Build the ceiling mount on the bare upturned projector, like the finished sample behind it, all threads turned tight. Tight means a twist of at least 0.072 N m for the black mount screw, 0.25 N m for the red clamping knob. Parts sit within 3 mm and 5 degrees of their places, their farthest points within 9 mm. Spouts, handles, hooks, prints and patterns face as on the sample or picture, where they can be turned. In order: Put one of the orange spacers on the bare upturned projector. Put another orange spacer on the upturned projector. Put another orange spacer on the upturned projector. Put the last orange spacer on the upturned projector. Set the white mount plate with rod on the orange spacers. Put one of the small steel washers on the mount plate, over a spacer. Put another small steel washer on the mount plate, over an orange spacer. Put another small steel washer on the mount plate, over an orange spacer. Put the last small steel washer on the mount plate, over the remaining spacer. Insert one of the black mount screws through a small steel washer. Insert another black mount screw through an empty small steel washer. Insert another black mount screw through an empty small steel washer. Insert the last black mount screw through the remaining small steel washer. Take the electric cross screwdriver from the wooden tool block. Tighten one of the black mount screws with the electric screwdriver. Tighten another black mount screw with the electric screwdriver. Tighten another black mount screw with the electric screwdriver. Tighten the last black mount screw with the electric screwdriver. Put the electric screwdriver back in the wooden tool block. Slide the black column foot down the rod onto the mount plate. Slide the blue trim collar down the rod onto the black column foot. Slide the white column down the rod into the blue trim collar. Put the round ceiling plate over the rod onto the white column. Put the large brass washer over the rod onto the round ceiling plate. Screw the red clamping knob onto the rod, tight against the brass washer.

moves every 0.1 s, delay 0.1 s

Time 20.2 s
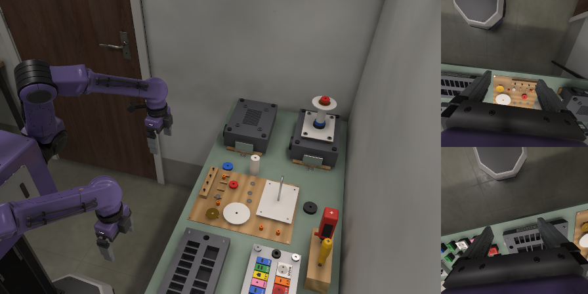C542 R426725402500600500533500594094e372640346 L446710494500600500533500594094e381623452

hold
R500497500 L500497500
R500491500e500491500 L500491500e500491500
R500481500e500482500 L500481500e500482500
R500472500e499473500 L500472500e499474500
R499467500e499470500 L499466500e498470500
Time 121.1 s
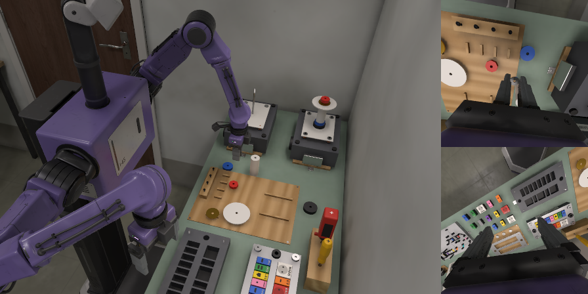C542 R463681367500600500555500584094e389652338 L516747520500600499532501595019e481616520

L535487566501502500500
L535487565500503499500
L535487565
L535487564500502500500
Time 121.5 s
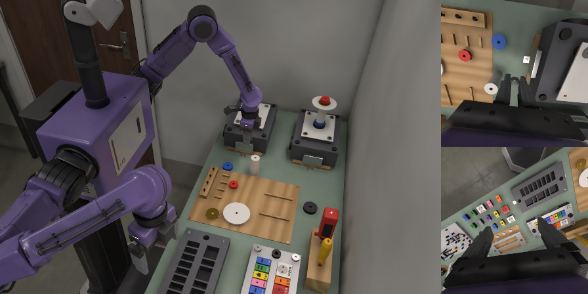C542 R463681367500600500555500584094e389652338 L527743540500600500534501594019e483617532

L534487562501502500500
L529489554
L522491543
L514494527
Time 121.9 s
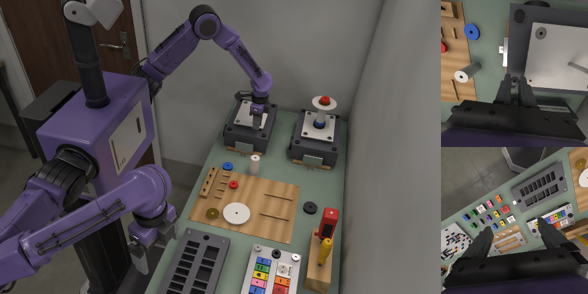C542 R463681367500600500555500584094e389652338 L537739558500600499536501593019e484621543

hold
hold
hold
hold
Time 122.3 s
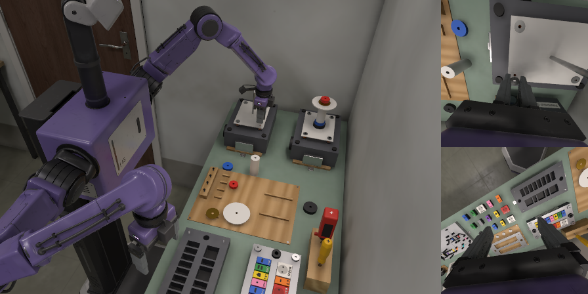C542 R463681367500600500555500584094e389652338 L541738565500600500537500593019e485623547

L500500500
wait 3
L500507500
L500514500
L500518500
L500517501
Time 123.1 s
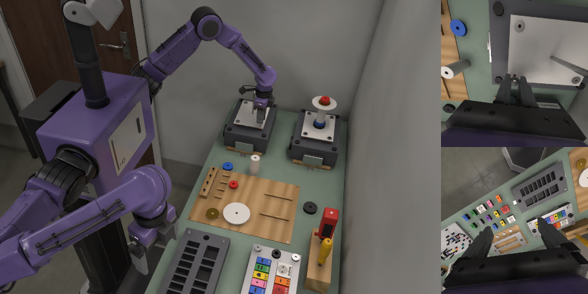C542 R463681367500600500555500584094e389652338 L541739565500600500537500593019e485624547

L500513501
L499510500
hold
L500503500
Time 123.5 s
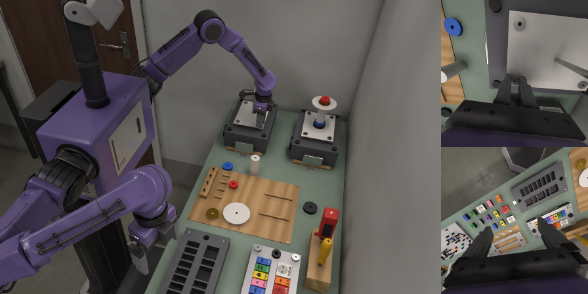C542 R463681367500600500555500584094e389652338 L541744565500600500537500593019e487627547

hold
hold
hold
L500500500500500500510
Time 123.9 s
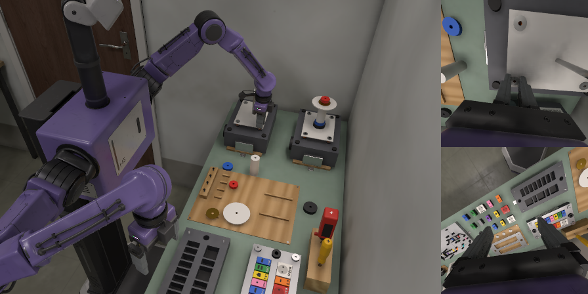C542 R463681367500600500555500584094e389652338 L541744565500600500537500593019e488627548

hold
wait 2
L499499499
L496490496
L491482490
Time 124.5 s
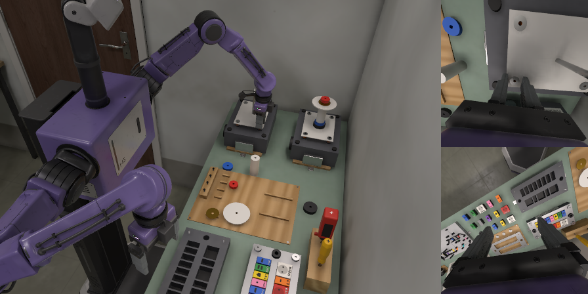C542 R463681367500600500555500584094e389652338 L541744565500600500537500593029e488627547

L479483476500499500500
L465491462500498500500
L455501451500497500500
L450509446
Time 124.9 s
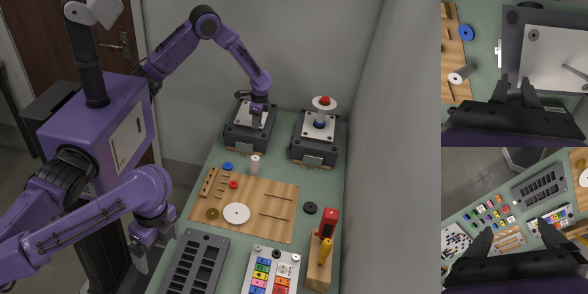C542 R463681367500600500555500584094e389652338 L534740558500600500536500593029e484621544

L448514445500497500500
L448518445500497501492
L448520445500497501500
L448521445499497501500
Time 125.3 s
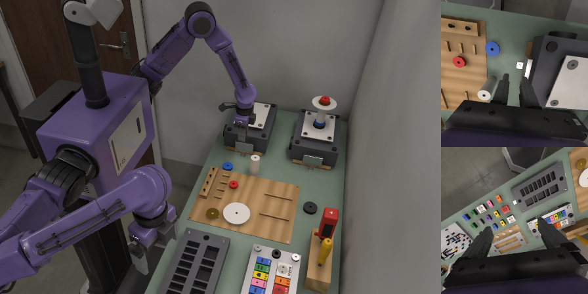C542 R463681367500600500555500584094e389652338 L519744541500600500533499594021e480615535

L448521445499497500500
L448521445499497500500
L448521445
L450520447500498500500
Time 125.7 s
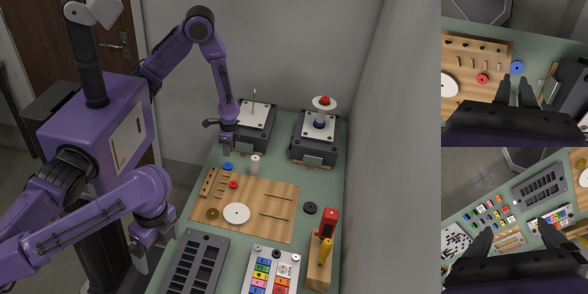C542 R463681367500600500555500584094e389652338 L503751524500600500530500596021e480615525

L457517454500498500500
L465514464
L477509477499499501500
hold
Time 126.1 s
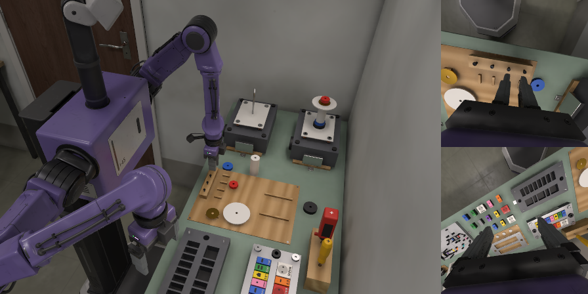C542 R463681367500600500555500584094e389652338 L490756511501600501528499596021e481617513

hold
hold
L500500499
hold
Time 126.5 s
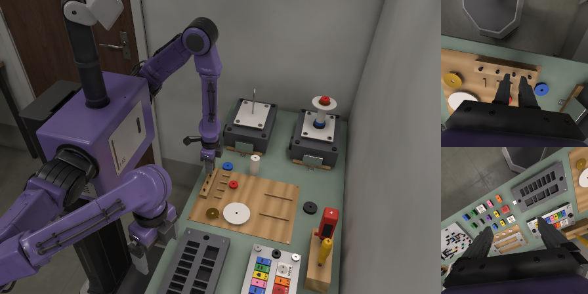C542 R463681367500600500555500584094e389652338 L488757509500600500528500596021e482618511

hold
hold
hold
L500510499
L500520499
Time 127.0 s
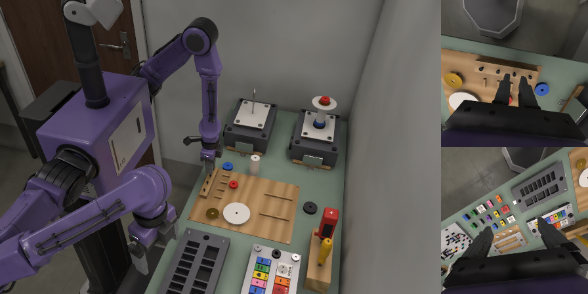C542 R463681367500600500555500584094e389652338 L488757509500600500528500596021e482618511

L500525499
L500523500
L500516500
hold
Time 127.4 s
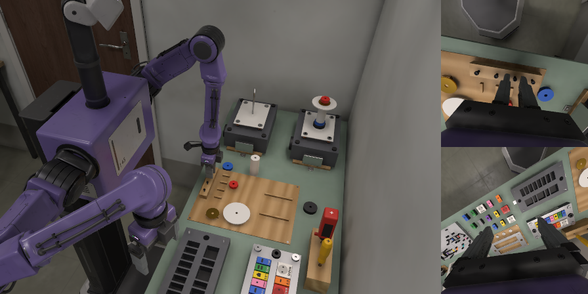C542 R463681367500600500555500584094e389652338 L488764508500600500528500596021e487624511

hold
L500501500
hold
L501500500500500500479
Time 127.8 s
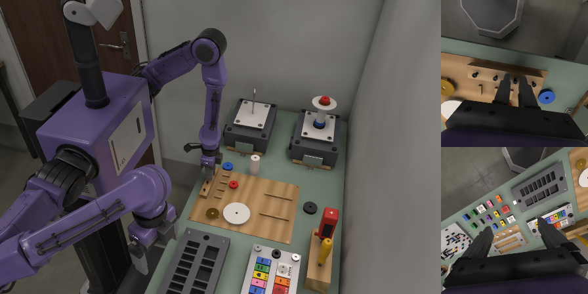C542 R463681367500600500555500584094e389652338 L488765508500600500528500596021e488626510

hold
hold
hold
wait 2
L500490500
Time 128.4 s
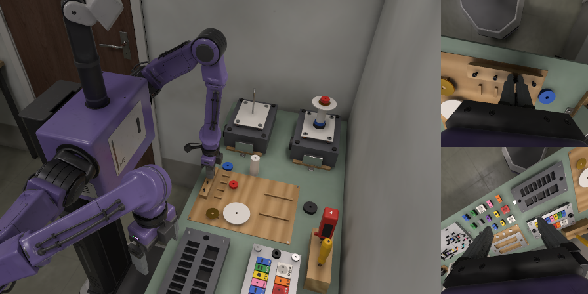C542 R463681367500600500555500584094e389652338 L488765508500600500528500596008e488626510

L500481501
L501472505500499499500
L504468511500498500500
L511467526500496500500
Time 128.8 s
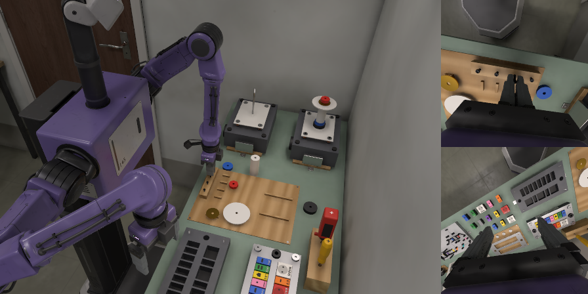C542 R463681367500600500555500584094e389652338 L489760509500600500527500596008e485622511

L518468541500495500500
L524470553500493500500
L526471560500492500500
L527472563501491500500
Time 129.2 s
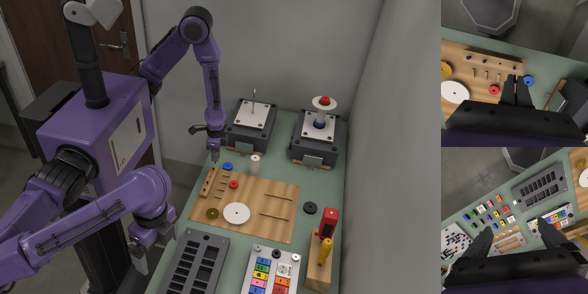C542 R463681367500600500555500584094e389652338 L494750520500600499522501598008e478613520

L527473564501491500500e483488529
L527473564501491500500
L528474564501490500500
L528475565501490500500
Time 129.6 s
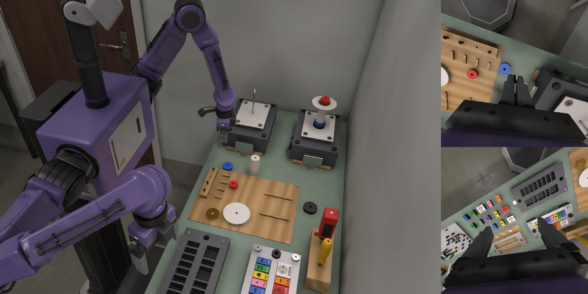C542 R463681367500600500555500584094e389652338 L502742539500600499513501599008e473609531

L528476566501491500500
L528478565501492500500
L527481563501492500500
L523489554
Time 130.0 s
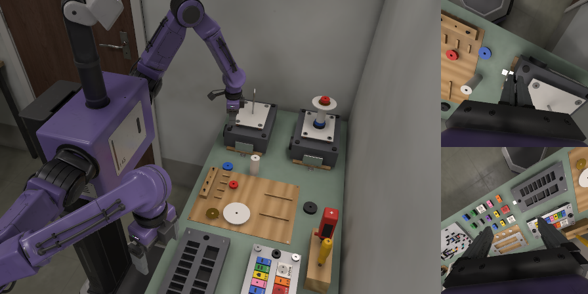C542 R463681367500600500555500584094e389652338 L511734559500600499503501600008e470608539

L518497542501495500500
L511502526
L506502514
L502501506500499500500
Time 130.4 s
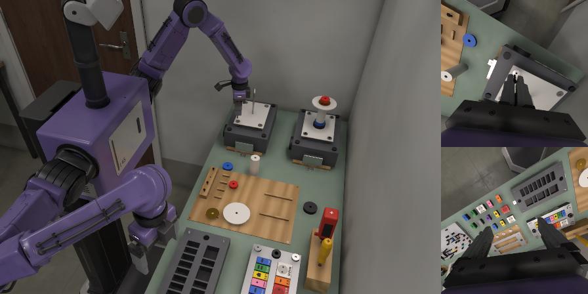C542 R463681367500600500555500584094e389652338 L517733571500600500498500600008e472611545

hold
L500500500
hold
hold
hold
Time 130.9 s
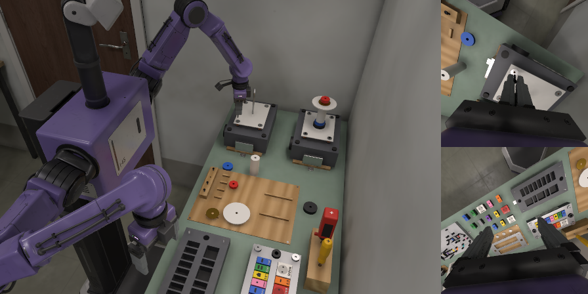C542 R463681367500600500555500584094e389652338 L517733572500600500498500600008e473612546

hold
L500506500499500499500
L500511500
L500514500
L500512500499500500500
L500509500
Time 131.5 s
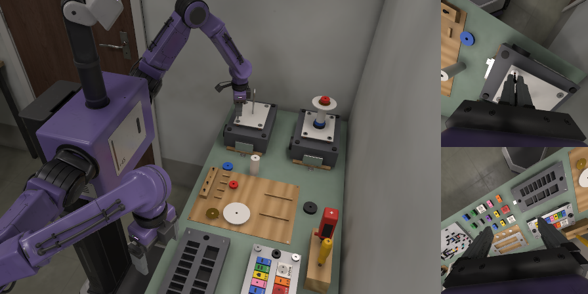C542 R463681367500600500555500584094e389652338 L517736572501600499498501600008e474613547

L500507499
L500507499
L500507500
L500505500
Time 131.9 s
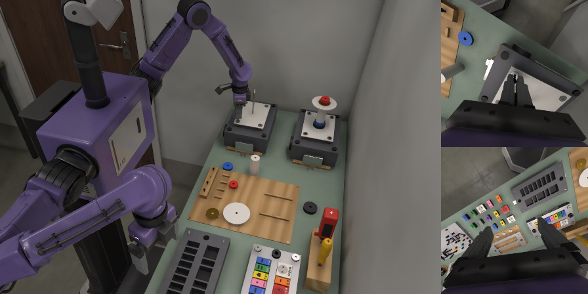C542 R463681367500600500555500584094e389652338 L517738572500600498498502600008e475615548

hold
hold
hold
L500505500
L500510500
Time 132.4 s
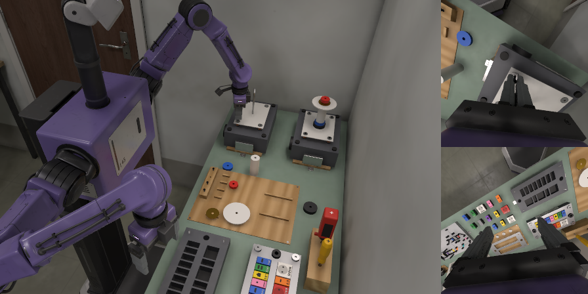C542 R463681367500600500555500584094e389652338 L517740572500600498498502600008e476615549

L500512500
L500511500
hold
L500504500
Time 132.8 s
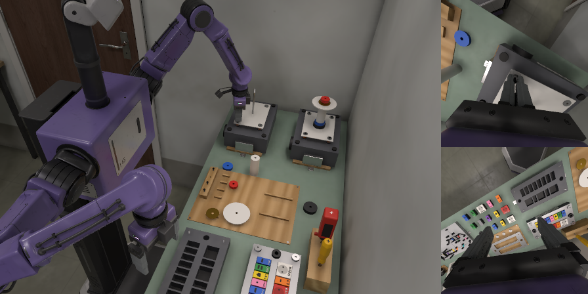C542 R463681367500600500555500584094e389652338 L517743572500600498498502600008e477617550

hold
hold
hold
hold
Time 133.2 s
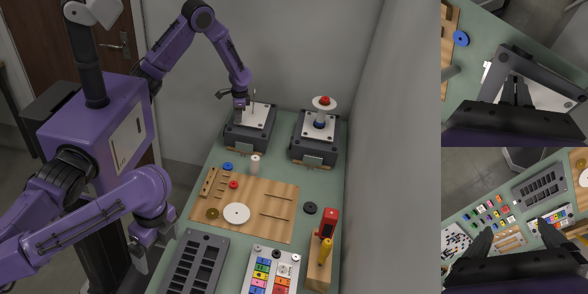C542 R463681367500600500555500584094e389652338 L517744572500600499498501600008e478618550

L500499500500500500511
hold
hold
L500500500
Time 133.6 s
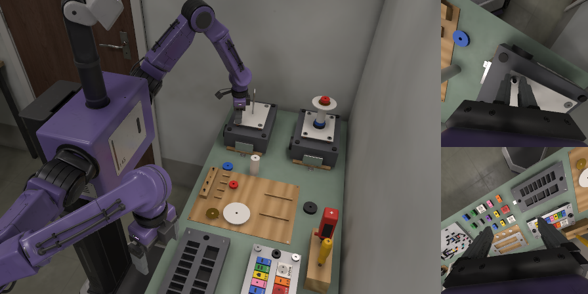C542 R463681367500600500555500584094e389652338 L517743572500600499498501600019e478618550

L500498500
L500490499500501500500
L499481495500502500500
L495482478500504500500
L491488459500506500500
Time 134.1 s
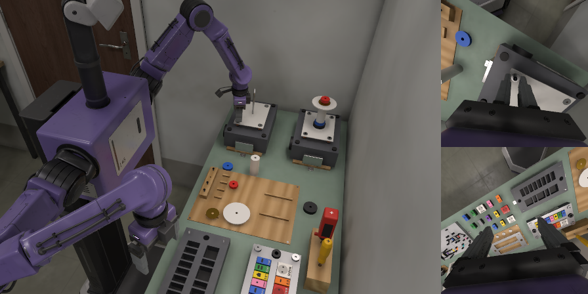C542 R463681367500600500555500584094e389652338 L517740571500600499499501600019e477616549

L488500442500509500500
L486509434500511500500
L486516431500512500500
L485519431500513500503
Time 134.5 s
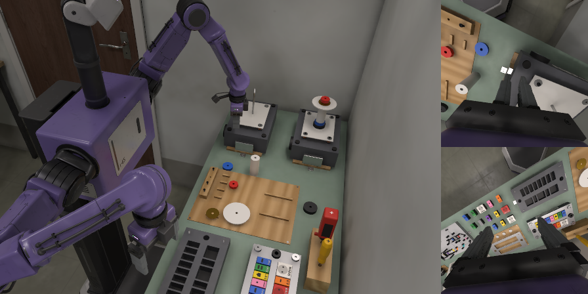C542 R463681367500600500555500584094e389652338 L514740555500600499508501600019e475612541

L485522431500514500500
L485523431500514500500
L485524431500514500500
L485524431500513500500
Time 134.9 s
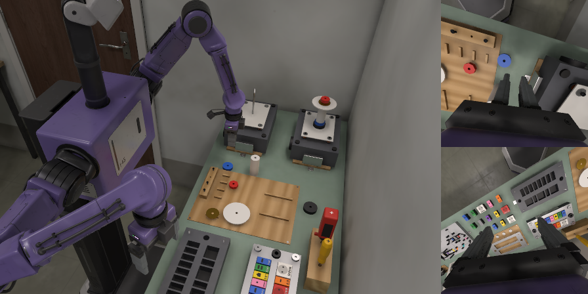C542 R463681367500600500555500584094e389652338 L509746534500600500522500598022e478613531

L486524432500512500500
L486523434500511500500
L488520443500509500500
L490515454499507500500
